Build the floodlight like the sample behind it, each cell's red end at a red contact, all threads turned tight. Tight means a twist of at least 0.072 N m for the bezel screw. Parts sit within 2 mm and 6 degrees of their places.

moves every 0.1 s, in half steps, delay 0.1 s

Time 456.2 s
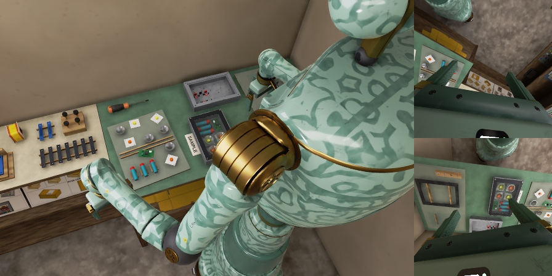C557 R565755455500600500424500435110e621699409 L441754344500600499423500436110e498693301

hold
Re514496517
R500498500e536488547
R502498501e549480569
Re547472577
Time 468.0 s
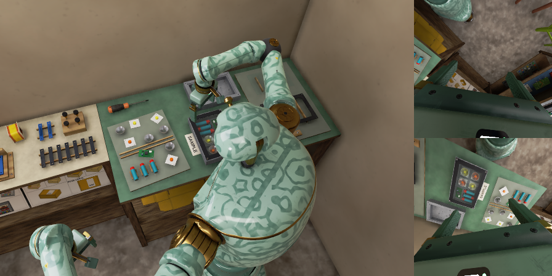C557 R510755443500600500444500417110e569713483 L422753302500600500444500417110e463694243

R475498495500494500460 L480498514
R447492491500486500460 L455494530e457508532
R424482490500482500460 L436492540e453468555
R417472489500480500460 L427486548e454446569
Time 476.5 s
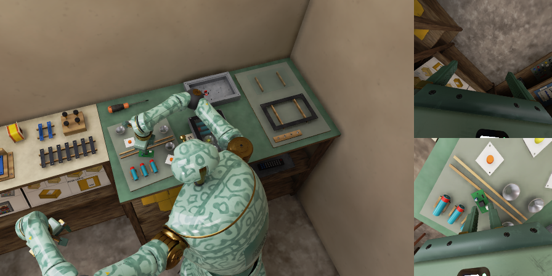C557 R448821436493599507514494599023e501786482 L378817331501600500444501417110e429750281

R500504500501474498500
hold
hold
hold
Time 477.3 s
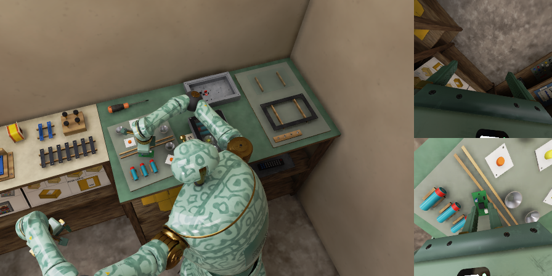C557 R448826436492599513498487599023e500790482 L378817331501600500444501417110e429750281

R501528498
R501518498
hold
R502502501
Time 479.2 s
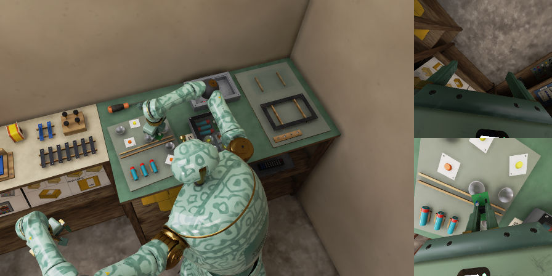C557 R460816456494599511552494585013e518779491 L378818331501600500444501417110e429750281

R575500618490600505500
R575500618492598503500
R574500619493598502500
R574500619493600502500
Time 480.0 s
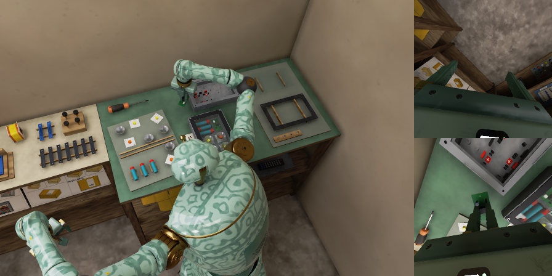C557 R490815506498600503592503460013e560780497 L378817331501600500444501417110e429750281

R571514611496592499500
R561522598498582499500
R548526576500562497500
R532524551500542497500
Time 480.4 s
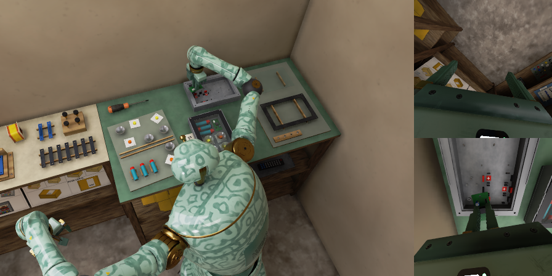C557 R503819528500600501551501414013e567782496 L378817331501600500444501417110e429750281

R518516526501522498500
R506506508501508498500
R502498501
R500498500
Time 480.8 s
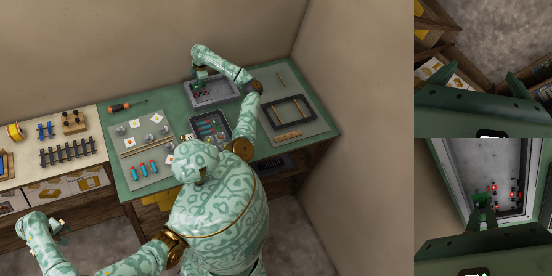C557 R506822533501600501538500407013e567783496 L378817331501600500444501417110e429750281

R500500500
R500504503
R500506506500502500500
R500508506
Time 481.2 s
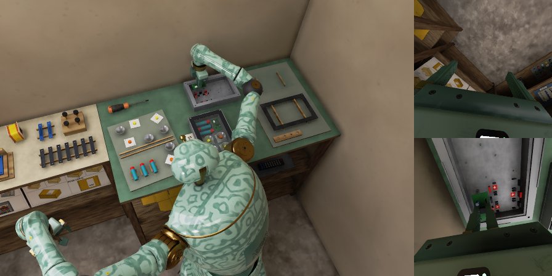C557 R506822533501600501538500408013e567783496 L378817331501600500444501417110e429750281

R500508506501502498500
R500508506501502498500
R500508506
R500508506500502500500
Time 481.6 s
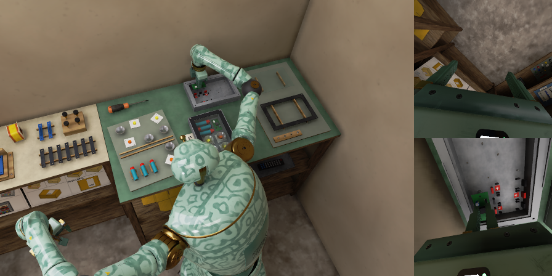C557 R506824535502600501536500407013e566784497 L378817331501600500444501417110e429750281

R500510503
R500510500
R501510498
R501510498
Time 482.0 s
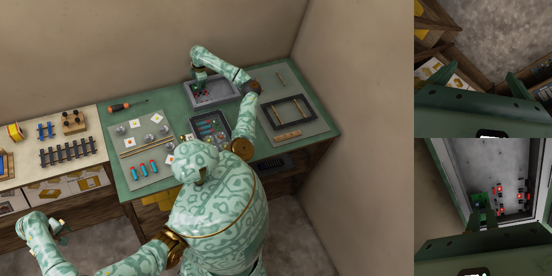C557 R506826535502600501536500407013e566785497 L378817331501600500444501417110e429750281

R501510498
R501510498
R501510498
R500510500
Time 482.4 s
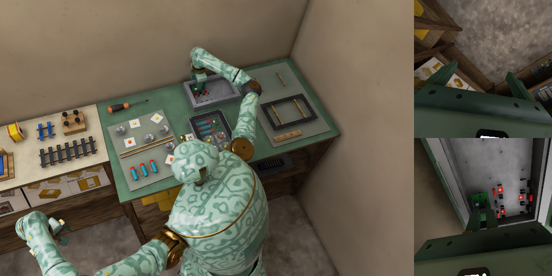C557 R506829535502600501536500407013e566786497 L378817331501600500444501417110e429750281

R502510501
R502510501
R502506501
hold
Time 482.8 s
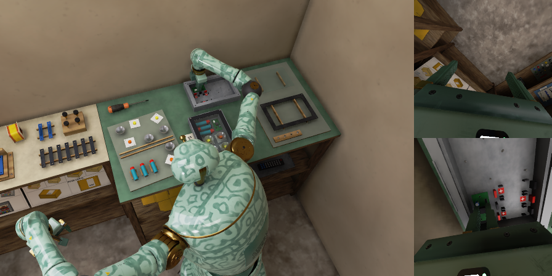C557 R506831535502600501536500407013e567786497 L378817331501600500444501417110e429750281

hold
R500500500
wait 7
R500500500500500500510
R500500500500500500505
R500498500
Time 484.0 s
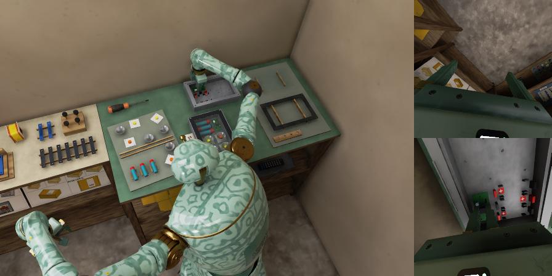C557 R506831535502600501536500407021e567786497 L378817331501600500444501417110e429750281

R501482498
R501460498
R507448495500514500500
R516452487500532500540
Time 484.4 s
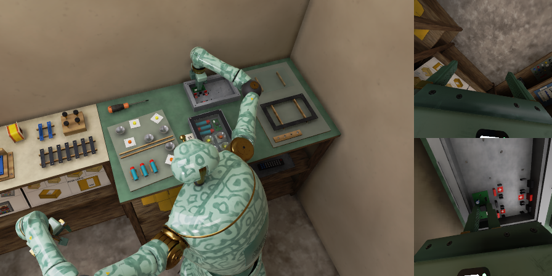C557 R506827535502600501536500407018e566785497 L378817331501600500444501417110e429750281

R528462479500556500540
R539474473500578500540
R546486465500594500519
R547494464500600500500
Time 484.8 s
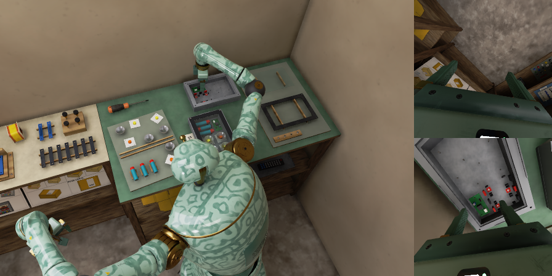C557 R511819531502600501499501400075e571783495 L378817331501600500444501417110e429750281

R548500462499602502500
R548506462497602500500
R544514464497594500500
R540520469498584499500
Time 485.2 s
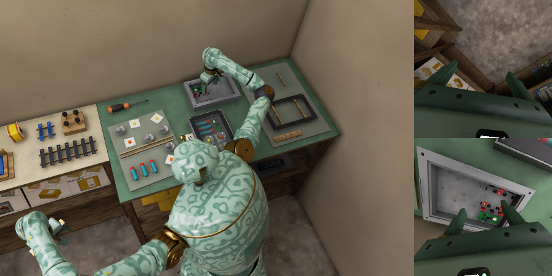C557 R521819524501600501433501426077e582787491 L378817331501600500444501417110e429750281

R530530478500560500500
R515542489500532500500
R507536492498512499500
R505516488
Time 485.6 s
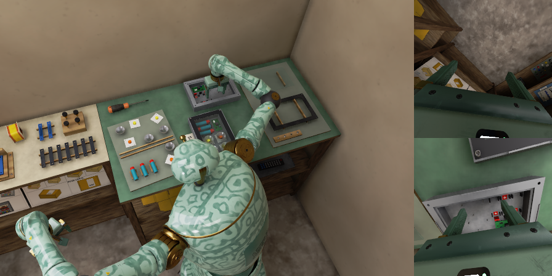C557 R527825520501600501407501462077e589793488 L378817331501600500444501417110e429750281

R507502482
R510498477
R509500474
R510500467499500502500
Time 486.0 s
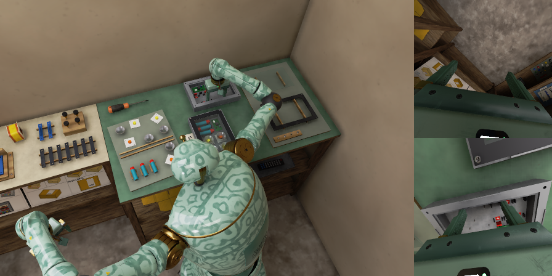C557 R528827517501600502407502464077e591794487 L378818331501600500444501417110e429750281

R513500464497502500500
R512500465
R508498475
R503496490
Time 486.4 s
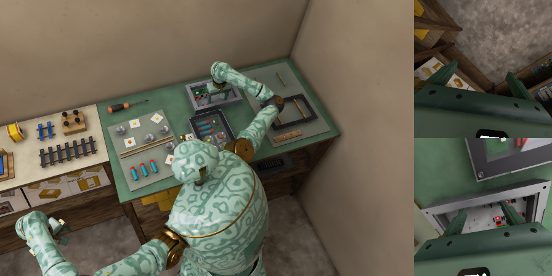C557 R530827512501600502406501465077e594796485 L378818331501600500444501417110e429750281

hold
hold
hold
R502498494
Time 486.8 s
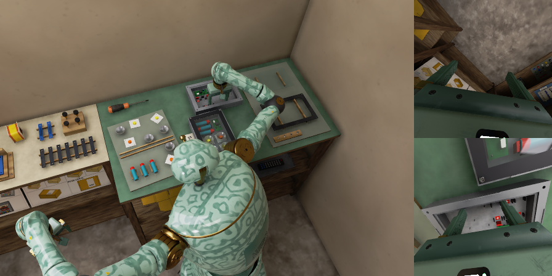C557 R531827511501600501406501465077e594796485 L378817331501600500444501417110e429750281

R502498491
R505498488
R503498487
hold
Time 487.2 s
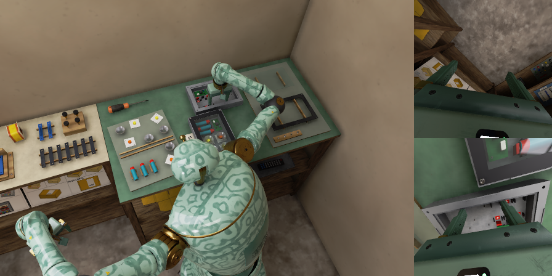C557 R531827510501600501406501465077e594796485 L378818331501600500444501417110e429750281

hold
R502500494
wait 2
R501496498
R500490500
R497474500500496500500
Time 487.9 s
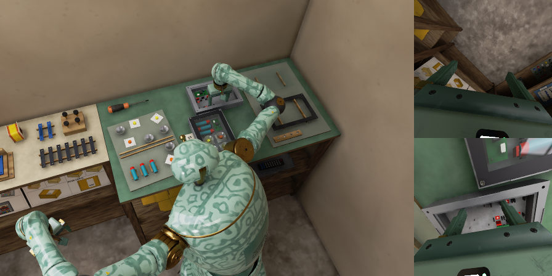C557 R531826510501600501406501465077e595796484 L378818331501600500444501417110e429750281

R488462495500492500500
R465466486500474500500
R437476475500454500460
R411486463500436500460
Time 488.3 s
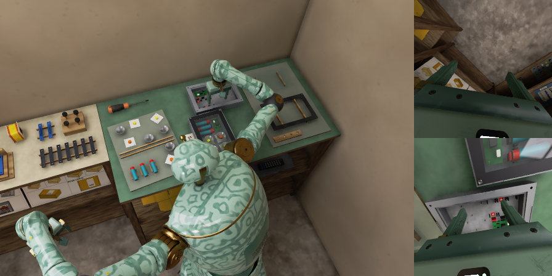C557 R528820509501600501410501457077e591793487 L378817331501600500444501417110e429750281

R393490453500422500464
R385494446500414500500
R384498442499410502500
R386500436499410502500
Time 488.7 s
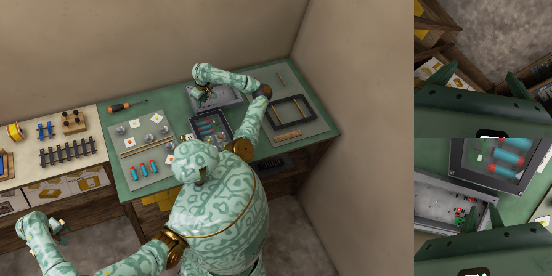C557 R507818499501600501444502417027e576785494 L378817331501600500444501417110e429750281

R391498430499408502500
R395498423500406503500
R402498415500404503500
R410498409499404502500
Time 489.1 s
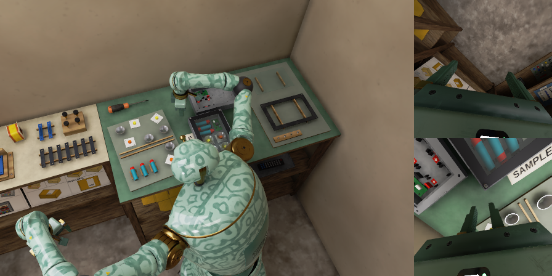C557 R484818485501600501507501400027e553781498 L378817331501600500444500417110e429750281

R418498403499404502500
R424498395499404502500
R432498389499406502500
R440498385499408502500
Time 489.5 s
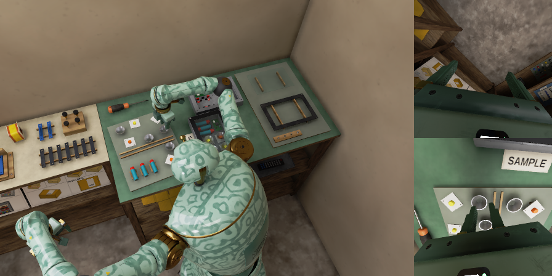C557 R467818464501600501570500428027e529780495 L378817331501600500444500417110e429750281

R447500381500408503500
R453500377500410503500
R458502380499412502500
R465504388500420500500
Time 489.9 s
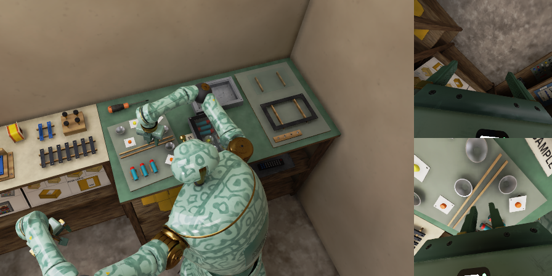C557 R455819439501600501599500486027e507782486 L378817331501600500444500417110e429750281

R471510401500430500500e427512440
R479510424499446502500
R485510447499464502500
R492506472499482502500
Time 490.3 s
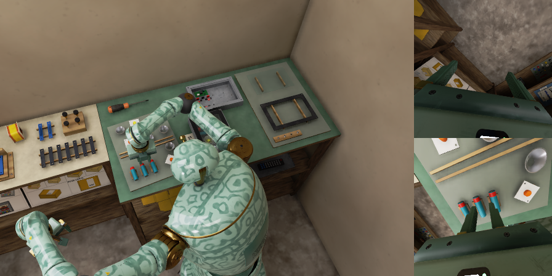C557 R449820418501600501593499536027e492785473 L378818331501600500444501417110e429750281

hold
R501498498
hold
hold
